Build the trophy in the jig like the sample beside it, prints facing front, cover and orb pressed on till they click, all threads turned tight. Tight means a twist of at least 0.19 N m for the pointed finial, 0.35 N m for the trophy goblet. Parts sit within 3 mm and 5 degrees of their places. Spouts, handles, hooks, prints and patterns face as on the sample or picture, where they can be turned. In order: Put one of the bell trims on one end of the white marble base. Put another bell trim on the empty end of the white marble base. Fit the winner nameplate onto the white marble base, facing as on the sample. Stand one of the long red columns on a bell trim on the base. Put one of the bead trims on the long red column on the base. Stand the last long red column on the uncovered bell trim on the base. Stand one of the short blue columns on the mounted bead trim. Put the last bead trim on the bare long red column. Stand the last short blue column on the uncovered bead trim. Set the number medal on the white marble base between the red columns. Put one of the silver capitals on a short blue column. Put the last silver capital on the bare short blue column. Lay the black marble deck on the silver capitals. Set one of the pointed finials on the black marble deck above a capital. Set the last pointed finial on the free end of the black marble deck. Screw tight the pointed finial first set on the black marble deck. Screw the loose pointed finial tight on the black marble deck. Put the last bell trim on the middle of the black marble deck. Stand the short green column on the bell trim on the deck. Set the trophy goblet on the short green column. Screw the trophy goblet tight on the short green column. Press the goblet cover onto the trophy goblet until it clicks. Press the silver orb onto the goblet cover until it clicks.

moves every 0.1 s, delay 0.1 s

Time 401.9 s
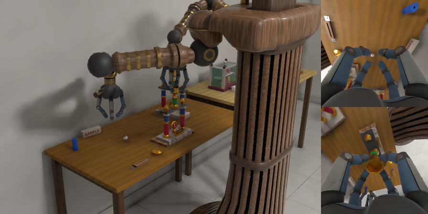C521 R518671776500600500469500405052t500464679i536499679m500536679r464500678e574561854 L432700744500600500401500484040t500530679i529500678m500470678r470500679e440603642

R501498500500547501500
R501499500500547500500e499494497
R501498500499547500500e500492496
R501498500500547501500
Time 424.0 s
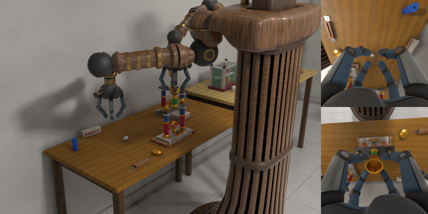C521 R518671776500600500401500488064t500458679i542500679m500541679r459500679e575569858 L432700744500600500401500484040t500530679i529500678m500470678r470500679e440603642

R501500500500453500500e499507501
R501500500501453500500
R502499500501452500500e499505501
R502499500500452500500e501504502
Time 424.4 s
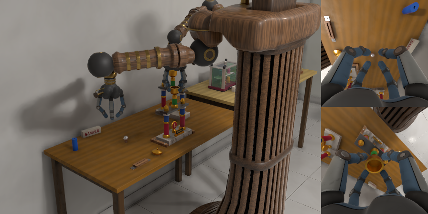C521 R518671776500600500434500425064t500458679i542500679m500541679r459500679e575572858 L432700744500600500401500484040t500530679i529500678m500470678r470500679e440603642

R501500500500453500500
R501500500500453500500e500506502
R502500500500452500500
R502499500500452501500e501504501
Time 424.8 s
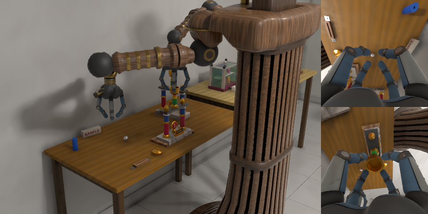C521 R518671776500600500501500400064t500458679i542500679m500541679r459500679e575574859 L432700744500600500401500484040t500530679i529500678m500470678r470500679e440603642

R502499500500452501500
R502499500500453500500e500505501
R501500500500453500500
R501499500500452501500e500505501
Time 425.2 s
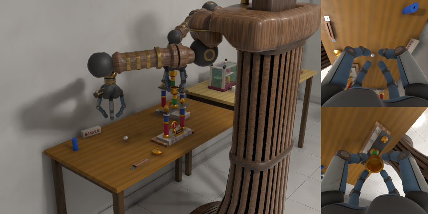C521 R518671776500600500568500427064t500458679i542500679m500541679r459500679e575576860 L432700744500600500401500484040t500530679i529500678m500470678r470500679e440603642

R502499500500452501500
R502500500500453500500e500504501
R501500500500453500500
R501499500500453500500t500502500i497500500m500497500r504500500e500504501
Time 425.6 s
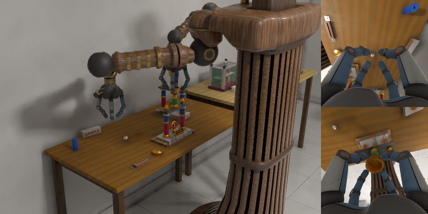C521 R518671776500600500600500491064t500458679i542500679m500541679r459500679e575577860 L432700744500600500401500484040t500530679i529500678m500470678r470500679e440603642

R502499500500456500500t500505500i495500500m500495500r506500500
R502499500500462501500e500503500
R501500500500477501500t500505500i495500500m500495500r506500500
Rt500505500i495500500m501500500r506500500
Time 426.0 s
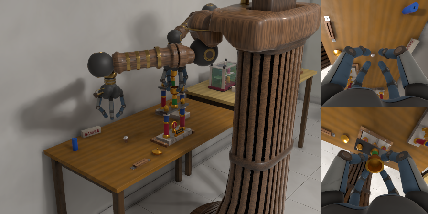C521 R518671776500600500584500554056t500462679i539500679m499538679r463500679e575579860 L432700744500600500401500484040t500530679i529500678m500470678r470500679e440603642

Ri499500500r501500499
Rt500501500i497500499m501495499r505500498
R502500501500503500500t500503498i492499497m501489497r509500496
R502500501500517500500t500507496i487499494m501484494r515500494
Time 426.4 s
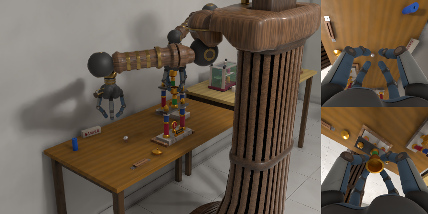C521 R518671776500600500580500560054t500465679i537501679m499539679r464500680e575579860 L432700744500600500401500484040t500530679i529500678m500470678r470500679e440603642

R501500500500533500500t500510496i484500494m500483493r517500493e499498499
R501499500500542500500t500510496i485501494
R501499500500546500500m500485494e500498500
R501499500500547500500
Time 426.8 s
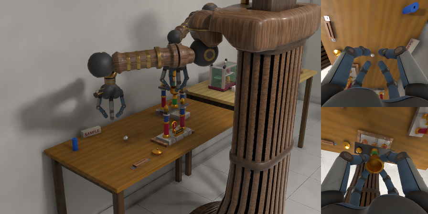C521 R518671776500600500596500530051t500465678i536500679m500536679r465500679e575578860 L432700744500600500401500484040t500530679i529500678m500470678r470500679e440603642

R501499500500547500500e499495498
R502499500500547500500
R502499500500547500500
R502499500500547500500e499497499
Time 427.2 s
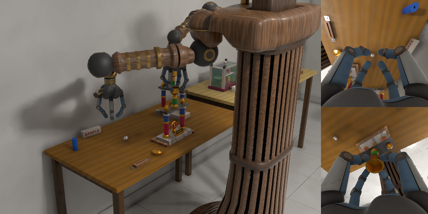C521 R518671776500600500587500451051t500465678i536500679m500536679r465500679e575576860 L432700744500600500401500484040t500530679i529500678m500470678r470500679e440603642

R502499500500547500500
R502499500500546500500e499495498
R502500500500538500500
R501502499500527500500
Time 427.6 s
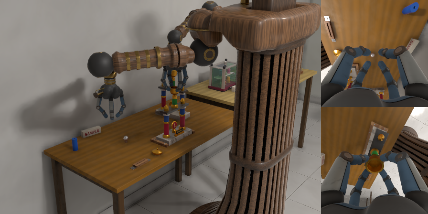C521 R518671776500600500534500406051t500465678i536500679m500536679r465500679e575574859 L432700744500600500401500484040t500530679i529500678m500470678r470500679e440603642

R501502499500524500500
R502502500500526500500i485502494m498485494e499501500
R502502500500528500500
R502502499500529500500e500501501
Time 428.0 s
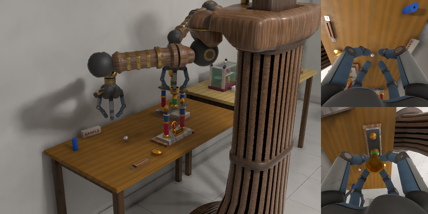C521 R518671776500600500493500400051t500465678i536500679m499536679r465500679e575574859 L432700744500600500401500484040t500530679i529500678m500470678r470500679e440603642

R501502499499530500500
R501502500499530500500e500498499
R501502500500529500500
R501501499500529500500
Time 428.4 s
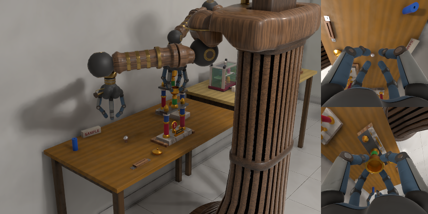C521 R518672776500600500449500414051t500465678i536500678m499536679r465499679e575573859 L432700744500600500401500484040t500530679i529500678m500470678r470500679e440603642

R501501499499529500500
R501502500499529500500e500500500
R501502499500530500500
R501501499500530500500
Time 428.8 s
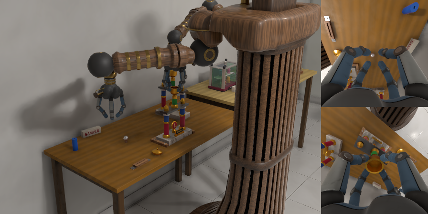C521 R518672776500600500417500444051t500465678i536500678m499536679r465499679e575571858 L432700744500600500401500484040t500530679i529500678m500470678r470500679e440603642

R501501499500529501500
R501502500500529501500e500499500
R501501500499529500500i486501494m501486494r516502493
R501501499499530500500e500500500
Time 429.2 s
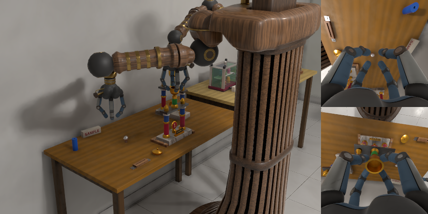C521 R518672776500600501401500486051t500465678i536500678m498536679r465499679e574570858 L432700744500600500401500484040t500530679i529500678m500470678r470500679e440603642

R501502499500530500500
R501501499500529500500
R501501500500529501500e500498499
R501501500500529501500
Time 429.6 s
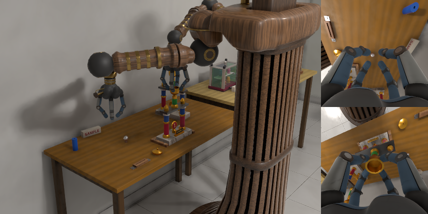C521 R518672776501600500405500531051t500465678i535500678m499536679r465499679e574569857 L432700744500600500401500484040t500530679i529500678m500470678r470500679e440603642

R501501500500529501500e500499500
R500501500499529500500
R500501500499529500500e499497498
R501501500500530501500
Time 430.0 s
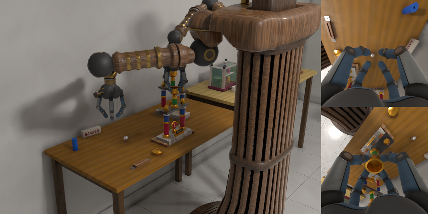C521 R518672776500600500428500570051t500465678i535500678m499536679r465500679e574568857 L432700744500600500401500484040t500530679i529500678m500470678r470500679e440603642

R501501500500530501500
R501501500500529500500
R501501500500529500500e498498498
R501501500500529500500t500508496i488500495m500487495r514501495
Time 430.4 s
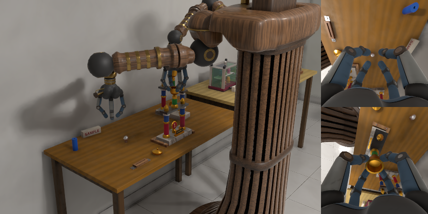C521 R518672776500600500466500594051t500465678i536500678m499536679r465500679e574566857 L432700744500600500401500484040t500530679i529500678m500470678r470500679e440603642

R501500500500526501500t500503498i495500498m500495498r506500498
R501498500500520501500t500499500i501500500m500501500r499500500
R501498500500500500500t500499500r499500500e499498499
R501498500500476500500t500499500i501500500m500502500r498500500
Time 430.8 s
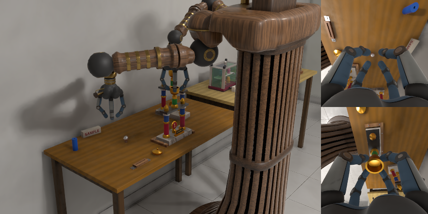C521 R518671776500600500504500600053t500464678i537500678m499537679r464500679e575565856 L432700744500600500401500484040t500530679i529500678m500470678r470500679e440603642

R501499500500461500500t500498500i502500500m500502500r498500500
R501500500500455500500t500496500i504500500m500504500r497501499e500508503
R501499500500453501500r497501499
R502499500500453501500r497501500e501507502
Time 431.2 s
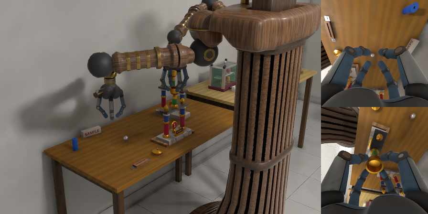C521 R518671776500600500455500589058t500461678i539500679m499539679r461499679e574566857 L432700744500600500401500484040t500530679i529500678m500470678r470500679e440603642

R502500500500453500500t500499500m501501500
R502500500500452500500i501500500e499507501
R501500500500452500500t500499500
R501499500500453500500e499506501
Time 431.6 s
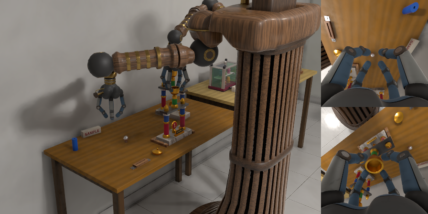C521 R518671776500600500407500536063t500459678i541500679m499542679r459500679e575569858 L432700744500600500401500484040t500530679i529500678m500470678r470500679e440603642

R501499500500453500500
R502499500501453501500e500507502
R502500500500453501500e500505501
R502500500500453500500
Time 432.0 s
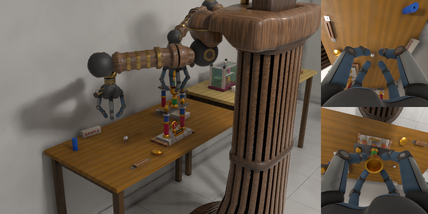C521 R518671776500600500406500465064t500458678i542500679m500542679r459500679e575572858 L432700744500600500401500484040t500530679i529500678m500470678r470500679e440603642

R502500500501453500500e499506501
R501499500501453500500
R501499500500452500500e500505501
R502500500500452500500
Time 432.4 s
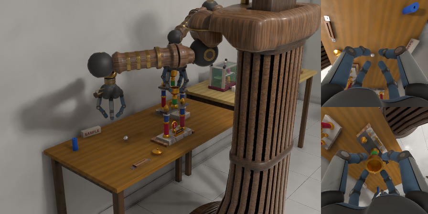C521 R518671776500600500453500412064t500458678i542500679m500542679r459500679e575574859 L432700744500600500401500484040t500530679i529500678m500470678r470500679e440603642

R502500500500453500500e500504501
R502499500500453500500
R501499500500453500500e500506502
R501500500500453501500
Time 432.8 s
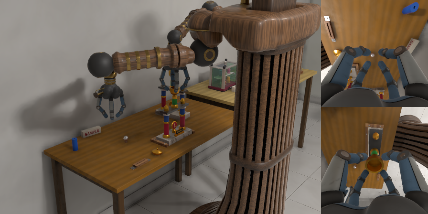C521 R518671776500600500515500401064t500458678i542500679m500542679r459500679e575575859 L432700744500600500401500484040t500530679i529500678m500470678r470500679e440603642

R501499500500453501500e500502500
R502499500500453500500
R502499500500453500500m500499500r502500500e500504501
R502500500500456501500t500504500i496500500m500495500r506500500
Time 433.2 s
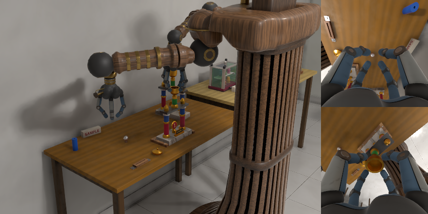C521 R518671776500600500582500443064t500458678i542500679m500542679r459500679e575577860 L432700744500600500401500484040t500530679i529500678m500470678r470500679e440603642

R502500500500460501500
R501500500500473500500i496500501m500495500r506500500e499503500
Rt500504501i496500501m500494500r506500500
Rt500504501i495500500m501499500r501500500
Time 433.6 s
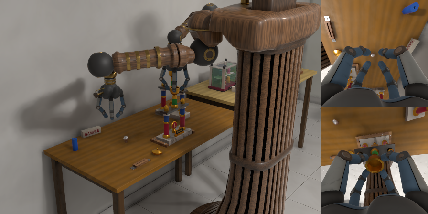C521 R518671776500600500600500497056t500462678i538500679m499538679r464500679e575578860 L432700744500600500401500484040t500530679i529500678m500470678r470500679e440603642

R502499501500500501500t500505500i499500499
Rt500502499i494500498m501494498r506500498
Rt500506497i489500496m501487495r513500495
R502500500500509500500t500509495i483500493m500482492r519500492
